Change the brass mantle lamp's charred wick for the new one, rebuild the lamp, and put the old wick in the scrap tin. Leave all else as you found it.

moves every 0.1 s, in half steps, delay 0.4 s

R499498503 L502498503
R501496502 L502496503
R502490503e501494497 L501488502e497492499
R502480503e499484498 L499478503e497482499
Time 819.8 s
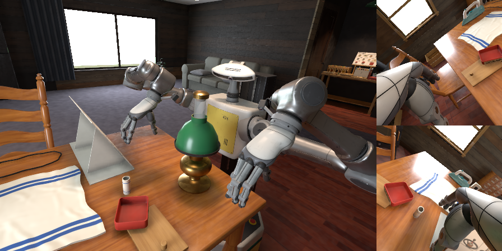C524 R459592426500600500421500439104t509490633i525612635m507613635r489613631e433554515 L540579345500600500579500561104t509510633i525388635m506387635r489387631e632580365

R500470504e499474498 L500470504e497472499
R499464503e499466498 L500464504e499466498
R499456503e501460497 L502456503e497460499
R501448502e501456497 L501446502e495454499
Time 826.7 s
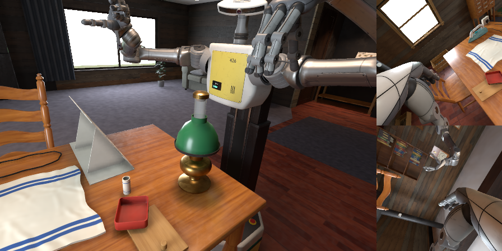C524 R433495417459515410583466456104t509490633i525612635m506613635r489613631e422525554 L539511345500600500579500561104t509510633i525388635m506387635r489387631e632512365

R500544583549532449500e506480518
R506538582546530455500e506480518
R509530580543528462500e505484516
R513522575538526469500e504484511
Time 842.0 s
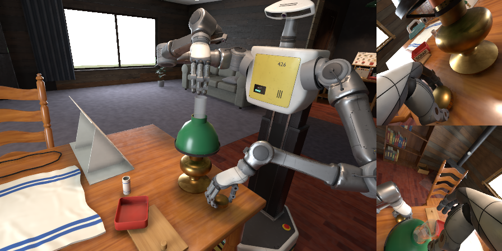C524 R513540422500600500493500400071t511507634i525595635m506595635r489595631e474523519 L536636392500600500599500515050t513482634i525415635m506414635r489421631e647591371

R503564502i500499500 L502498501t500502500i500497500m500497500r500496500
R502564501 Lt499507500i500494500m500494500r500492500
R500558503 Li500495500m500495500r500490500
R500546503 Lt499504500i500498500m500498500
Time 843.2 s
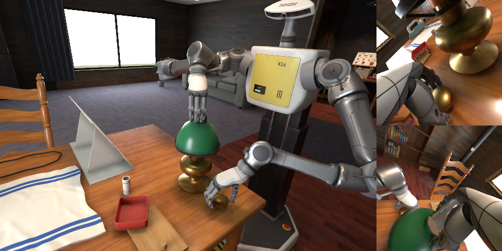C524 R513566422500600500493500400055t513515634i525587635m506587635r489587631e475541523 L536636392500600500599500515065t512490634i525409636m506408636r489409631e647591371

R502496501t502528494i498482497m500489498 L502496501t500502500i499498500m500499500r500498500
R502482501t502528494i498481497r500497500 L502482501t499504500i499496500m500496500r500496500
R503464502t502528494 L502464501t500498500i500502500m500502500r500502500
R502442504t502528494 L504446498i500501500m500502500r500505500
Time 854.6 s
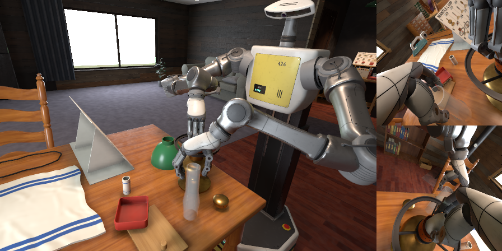C524 R513588422500600500493500400032t515527634i525575636m506576635r489571632e482563526 L508597379500600500600500500052t513483634i525415636m507415635r489415631e617567359

R489444512t501517496 L504456528500502500500i500505500r500505500
R469462529t501517496 L508464553500506500500t501496500i500506500m500505500r500505500
R447482546500502500500t501517496 L511472577500510500500t501497500m500505500r500504500
R429506560500504500500t501517496 L513478594498514499500t500501500i500501500m499500500r500503500
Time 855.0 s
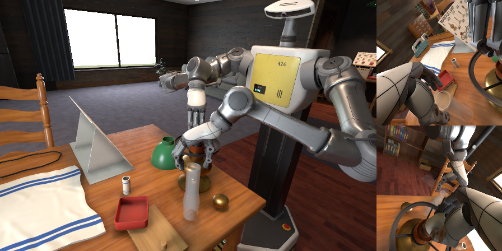C524 R513580422500600500493500400031t515528634i525575636m506575635r489570631e480557524 L508589380500600500600500500057t513486634i525413636m507412635r489412631e615563357

R422520567500506500500t501517496 L515478602498516499500t500495500i500503500m500501500
R418530569502506501500t501517496 L515480602500516500500t500500501i500501500m500501500
R418534569502506501500t501517495 L514482599501514498500t500499500i500502500m500501500
R419534567500506500500t501517495 L515488588501512498500t500499500i500499500m500501500
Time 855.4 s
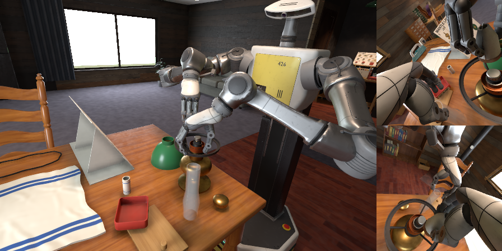C524 R505572428500600500492500400031t515528634i525575635m506575635r489569631e477551530 L510581392500600500600500495043t514479634i525421636m507420635r489419631e612561357

R419534567500506500500t501517496 L513494574503510500500t500499500
R419534567502506501500t501517496 L510506551
R419534567502508501500t501517496 L506512526500504500500
R420534566500508500500t501517496 L505512511500502500500
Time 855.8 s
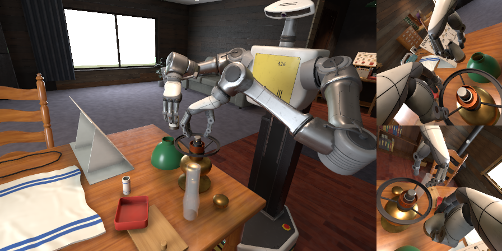C524 R487578442500600500488500401031t515528634i525575635m506575635r489569631e478551550 L512577413500600499599500485041t514478634i525422636m506420635r489420631e605561361

R420536566500506500500t501517496
R423542565500506503500t501517496
R425550562500508503500t501517495
R436564555502508501500t501517495
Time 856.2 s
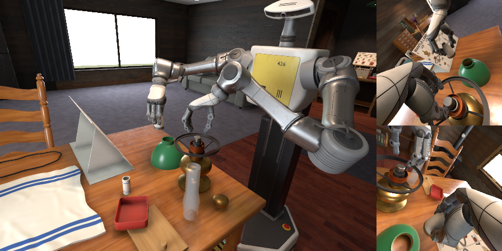C524 R472585454500600500484500401031t515528634i525575635m506575635r489569631e481550566 L513579422500600499598500481040t514478634i525421636m507421635r489420631e600563364

R444578546502506501500t501517495
R458592534500506500500t501517496
R470598525t501517496 L503498500
R483600517500504503500t501517496e511544491
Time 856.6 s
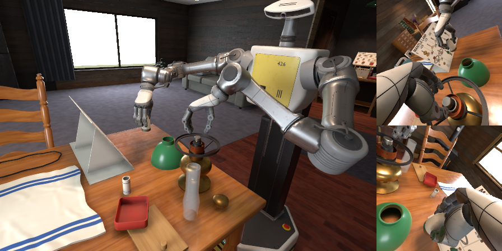C524 R453596469500600500479500402031t515528634i525575635m506575635r489569631e485549576 L513580422500600500598500481041t514478634i525421636m507421635r489420631e600564364

R492594511500504503500t501517496
R499576504t501517496
R503558500t501517496
R504538498t501517496
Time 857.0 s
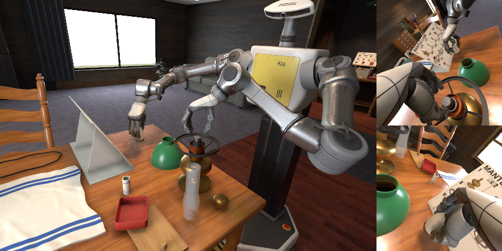C524 R444615476501600500475500403031t515528634i525575635m506575635r489569631e489556578 L513580422500600500598500481041t514478634i525421636m507421635r489420631e600564364

R504522498t501517496
R504510498t501517495
R503502500t501517495
Rt501517496
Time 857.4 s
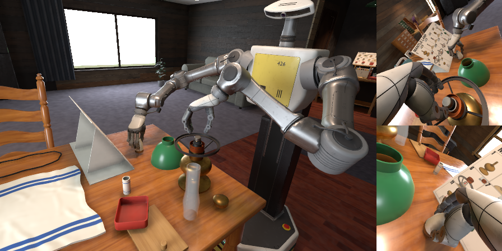C524 R443631477500600500474500403031t515528634i525575635m506575635r489569631e491563577 L513580422500600500598500481041t514478634i525421636m507421635r489420631e600564364

Rt501517496
Rt501513497i499492498m500496499 L503502500t500498500i500503500m500501500r500502500
R503500500500502500500t500504499i500497500m500499500 L503514500i500502500m500500501r500504500
Rt500500499i500501500m500501500 L501528498t501493499i499504499m500502500
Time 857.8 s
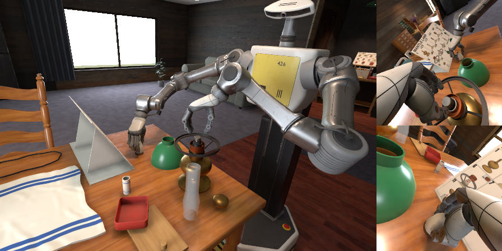C524 R443633477500600500474500403031t515528634i525575635m506575635r489569631e491565576 L513579422500600500598500481041t514478634i525421636m507421635r489420631e600564364

Rt500499500r500501500 L501536498t500498500i500502500m500501500r500501500
Ri500501500m500501500r500502500 L503534500t500497500i500503500m500505500r500502500
Ri500501500m500501500r500502500 L504520498t501496500i500505500m500507500r500506500
R504494501t500499500i500502500m500502500r500503500 Lt501492500i500508500m500510500r500509500
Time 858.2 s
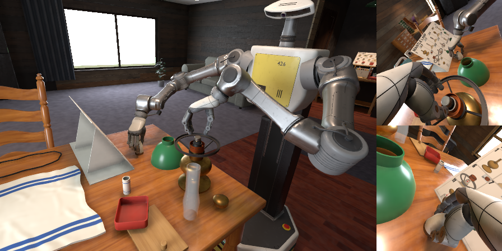C524 R443633477500600500473500404033t515526634i526575636m506575635r489569631e491565576 L513582422500600500598500481038t514476634i525423636m507421636r489423631e600565364

R504480501t499495500i500505500m500505500r500507500 L503498500t502490500i500510500m500511500r500510500
R502466501t499491500i499508500m500508500r500512500 Lt500497499i500502499m500501499r500505500
R501450498t499492500i499507500m500507500r500512500 Lt501490497i499505498m500501498
R503442500t500501500i500499500m500499500r500503500 Lt502482493i498508496m500503497
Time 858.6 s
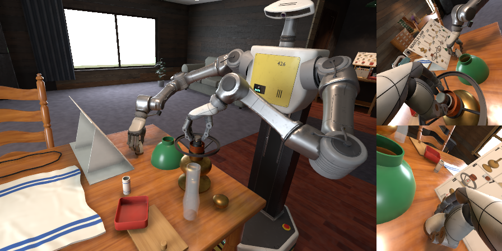C524 R443633477500600500473500404036t514525634i526577636m506577635r489571631e492566576 L513587422500600500598500481027t515471634i525428635m507427636r489428632e603569365

R504434498i500496500m500496500 Lt502480493i499510497
R509432494500498500500 L503494500t502480494i499511497m500506499r500501500
R527428480t500501500 L503480500t501481494m500506498r500502500
R547426463501496498500 L503462500t501481494
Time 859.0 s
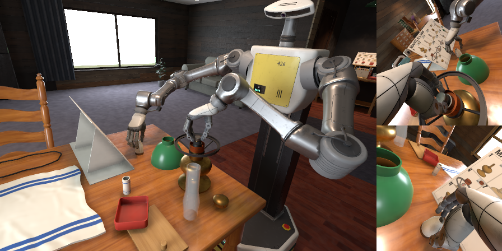C524 R443626477500600500473500404052t513517634i525585636m506585635r489584632e491563577 L513587422500600500598500481020t516467634i525431635m507431635r489434632e603569365

R565430448500494500500 L509444491t501481494i498513496m500508497r500502500
R575438441500494500500 L518436479t501481494
R580446437500494500500 L539440454t501481494
R583450434501494498500 L557454432t501480494m499507498
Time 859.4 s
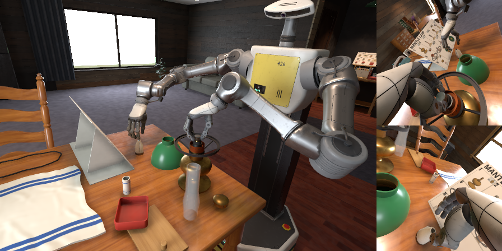C524 R446612474500600500474500403043t514521634i525580636m506581635r489581632e489556579 L513585422500600500598500481018t516466634i525431635m507431635r489436632e603568365

R584452432501492498500 L568470416t501480494
R584452432500492500500 L572478411t501480494
R583452437500492500500 L574482408t501481493
R583452437500492500500 L572484411t501481493
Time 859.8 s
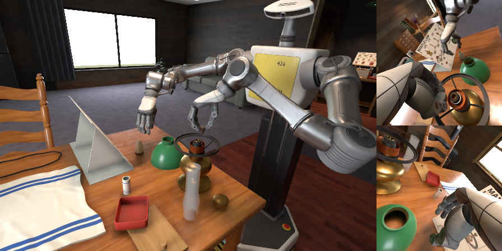C524 R461600462499600500478500402043t514521634i525580636m506581635r489581632e486555574 L518573415500600499598500481018t516466634i525432635m507432635r489437632e604561360

R583454437500492500500 L566486419t501481493
R581454436498492499500 L558488431t501481494
R581454436498492499500 L543490447t501481494
R581456436501494498500 L529492464t501481494
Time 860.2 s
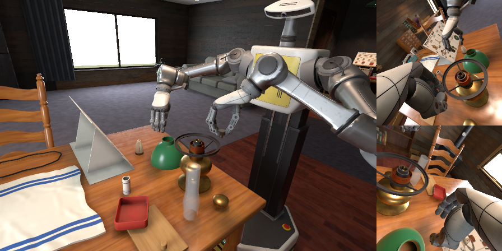C524 R478590449499600500483500401043t514521634i525580636m506581635r489581632e482556562 L533569397499600500598501481018t516466634i525432635m506432635r489437632e625555352

R581464436500494500500 L515496483t501481494
R579476439500494500500 Lt501481494
R566498449 Lt501481494
R549520464498496499500 Lt501481494
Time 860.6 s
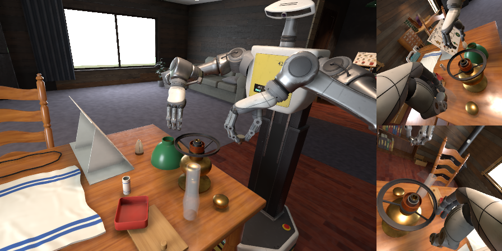C524 R496581435500600500489500401043t514521634i525580636m506581635r489581632e479557545 L544567384500600500598500480018t516466634i525432635m506432635r489437632e644550349

R529532481 Lt501481494
R514530495 Lt501481494
R504518501 Lt501481494
Lt500481494
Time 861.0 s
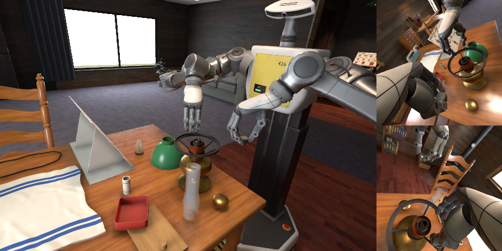C524 R511578423499600501492501400043t514521634i525580636m506581635r489581632e479557526 L545567382500600500598500481018t516466634i525432635m506432635r489437632e646548349

R500500503 Lt500481494
Lt500481494
Lt500481494
Lt500481494
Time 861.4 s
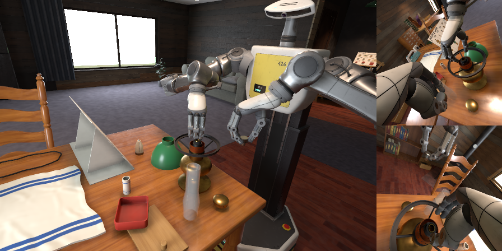C524 R513583421500600500493500400043t514521634i525580636m506581635r489581632e481561523 L545567383500600500598500481018t516466634i525432635m506432635r489437632e646548349

L499498504t500481494
L498498506t500481494
Lt500481494
Lt500481494
Lt500481494
Lt500481494i498513496
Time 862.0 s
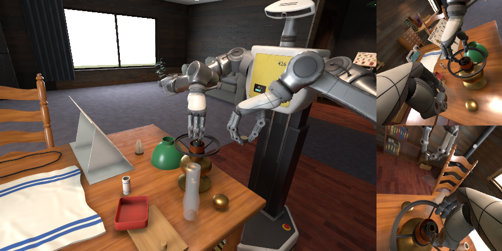C524 R513583421500600500493500400043t514521634i525580636m506581635r489581632e481561524 L544567383500600500598500481018t516466634i525432635m506432635r489437632e646549349

R500504503t500503500i500496500m500497500r500496500 Lt500481494
R501520506i500497500m500499500 Lt500481494
R501530506t501512498i499493499m500497499 Lt500481494
R499532504t500501500i500499500m500498500 Lt500481494
R500526503t500502500i500497500m500495500r500497500 Lt500481494
R500514503t500502501i501496500m500493500r500493500 Lt499481494
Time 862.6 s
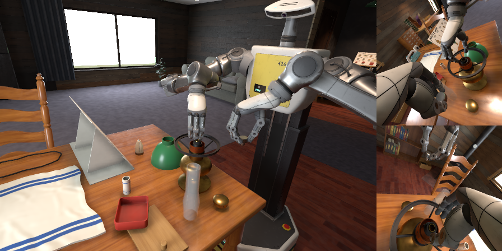C524 R513584421500600500493500400040t514522634i525578636m506579635r489579632e481562524 L544567383500600500598500481018t516466634i525432635m506432635r489437632e646549349

Rt501508500i500492500m500490500r500491500 Lt499481494
Rt501509500i500495500m500493500r500494500 Lt499481494
Rt500499500m500499500r500494500 Lt499480494
Rt501510497i499495498m500499499 Lt499480494
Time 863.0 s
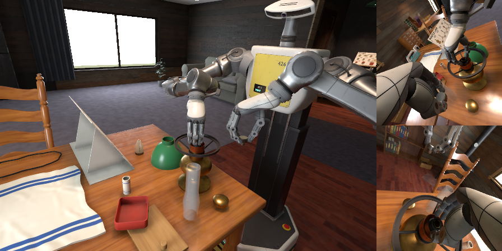C524 R513590422500600500493500400033t515527634i525575635m506576635r489577632e483566526 L544567383500600500598500481018t516466634i525432635m506432635r489437632e646549349

Rt502521493i499489496m500495497 Lt499480493m501506497
Rt503529490i498485495m500493497 Lt499481493
R502492501t502526491m500492497 Lt499481493
R502478501t502526490i498484495m500492497r500499500 Lt499481494
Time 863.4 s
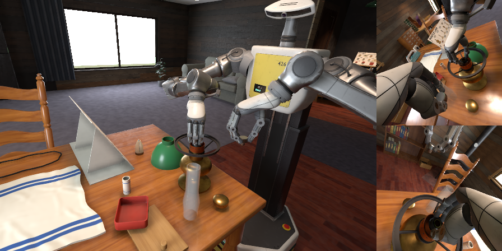C524 R513591422500600500493500400024t515530635i525570636m506570636r489567632e483566526 L544567383500600500598500481018t516466634i525432635m506432635r489437632e646549349

R502464501t502526490 Lt499481494
R502456501t502526490 Lt499481494
R502454501t502525491m500491497 Lt499481494
R502452501t502525491i497483494 Lt499481494
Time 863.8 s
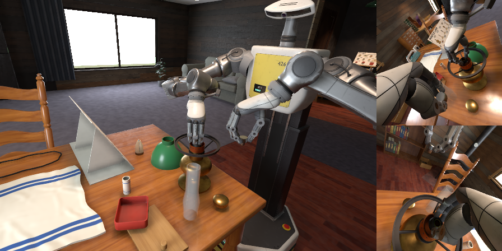C524 R513590422500600500493500400021t516533634i525570635m506569635r489565632e483566526 L544567383500600500598500481018t516466634i525432635m507432635r489437632e646549349

R500452503t502525491 Lt499481494
R500452503t502525491 Lt499480493
R498454503t502525491 Lt499480493
R486458505t502525491 Lt499481493
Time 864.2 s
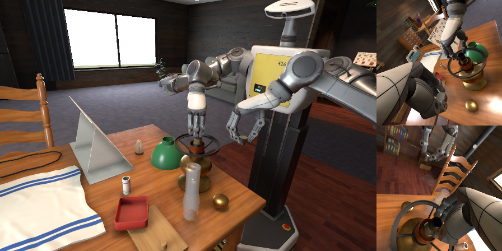C524 R513581422500600500493500400020t516533634i526570636m507570635r489564632e481561524 L544567383500600500598500481018t516466634i525432635m507432635r489437632e646549349

R467466508t502525491 Lt499481494
R440476511t502525491 Lt499481494
R417488516t502525491 Lt499481494
R400494519500502500500t502525491 Lt499481493m500506498
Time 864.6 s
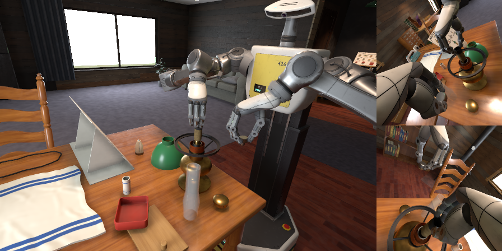C524 R513572422500600500493500400020t516533634i525570635m507570635r489564632e479555522 L544567383500600500598500481018t516466634i525432635m507432635r489437632e646549349

R397498519t501525491 Lt499481493
R405498515t501525491 Lt499481493
R421508514499502502500t501525491 Lt499481494
R439528512499504502500t501525491 Lt499481494
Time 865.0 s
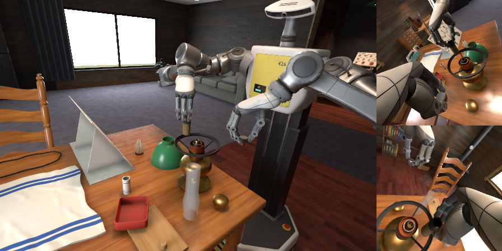C524 R499568424500600500493500400020t516533634i525570635m507570635r489564632e477550527 L544567383500600500598500481018t516466634i525432635m507432635r489437632e646549349

R454554509t501525491 Lt499481494
R465580507t501525491 Lt499481494
R475600507500502500500t501525491 Lt499481494
R484608505t501525491 Lt499481494
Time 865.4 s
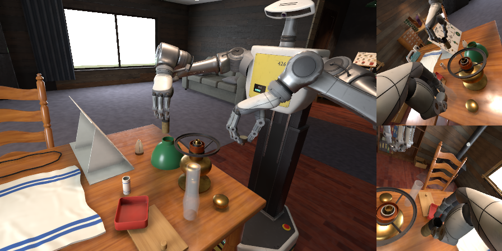C524 R480569426500600500492500400020t516533634i525570635m507570635r489564632e476548534 L544567383500600500598500481018t516466634i525432635m507431635r489437632e646549349

R490610503499502502500t501525491 Lt499481494
R495610504499502502500t501524491 Lt499481494
R498606503t501524491 Lt499481494
R499598502499502502500t501524491 Lt499481494
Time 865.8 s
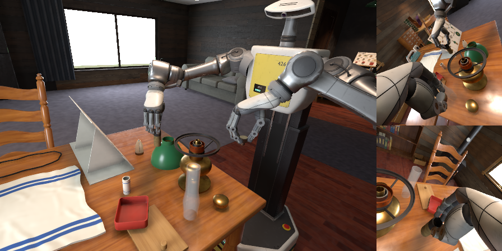C524 R473587427501600500490500401020t516533634i525570635m507570635r489564632e478555537 L544567383500600500598500481018t516466634i525432635m507431635r489437632e646549349

R499584502t501524491 Lt499481494
R502568501499502502500t501524491e515530496 Lt499481494
R503550502t501524491 Lt499481494
R503534502t501524491 Lt499481494
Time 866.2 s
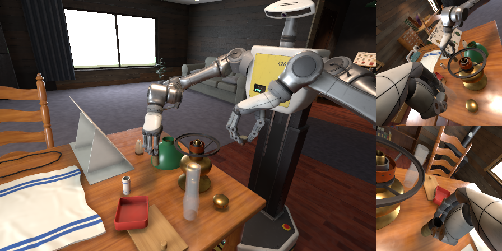C524 R471610427500600500489500401020t516533634i525570635m507569635r489564632e483567539 L544567383500600500598500481018t516466634i525432635m507431635r489437632e646549349

R502520501t501524491 Lt499481494
Rt500524491 Lt499481494m499506498
R502500501t500524491 Lt499481494
Rt500525491 Lt499481494
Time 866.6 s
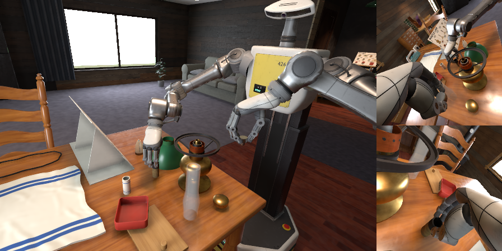C524 R471623427500600500488500401020t516533634i525570635m507569635r489564632e487574540 L544567383500600500598500481018t516466634i525432635m507431635r489437632e646549349

Rt500525491 Lt499481494
Rt500514496i499490497m500495498 Lt498483495i498512496
Rt500501500i500499500m500499500 Lt498487496i499510497m500504499
Rt500499500i500501500m500501500r500501500 Lt498487496
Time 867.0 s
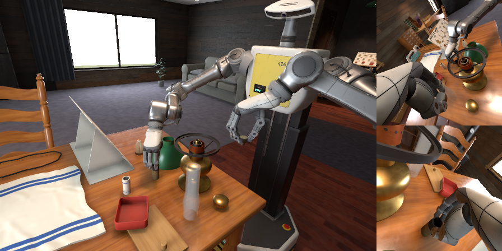C524 R471625427500600500488500401020t516533634i525570635m507569635r489564632e487576539 L544567383500600500598500481018t516466634i525432635m506432635r489437632e646549349

Lt498487496
Rt500500499i500501500m500501500r500502500 Lt498487496
Ri500501500m500501500r500502500 Lt498487496
R502492501t500498500i500503500m500503500r500504500 Lt498487496
R502480501t499493500i500507500m500507500r500508500 Lt498487496
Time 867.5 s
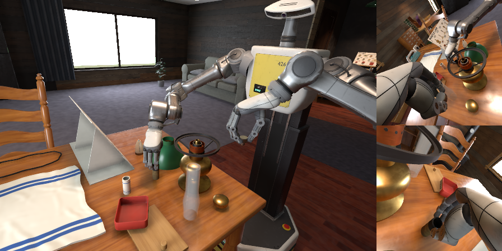C524 R471625427500600500488500401023t515531634i525571636m507570635r489564632e487576539 L544567383500600500598500481019t516466634i525432635m506431636r489437632e646549349

R498466499500502500500t498491501i500508500m500509500r500514500 Lt497487496
R492460494500506500500r500511500 Lt497487496
R480462483500510500500m500503500 Lt497487496
R465472467500518500500t500499500 Lt497487496
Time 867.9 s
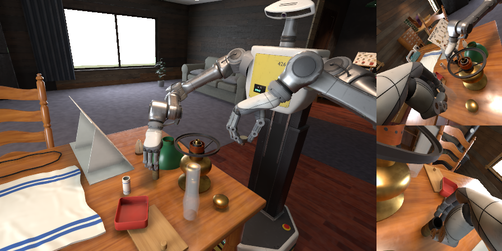C524 R471625427500600500488500401026t515530633i525573636m507572635r489567632e487576539 L544567383500600500598500481019t516466634i525432635m506431636r489437632e646549349

R453482456500526500500 L502498501t497487496
R448488452500532500500 Lt497487496
R446490451500536500500 Lt497487496
R446490451499536502500 Lt497487496
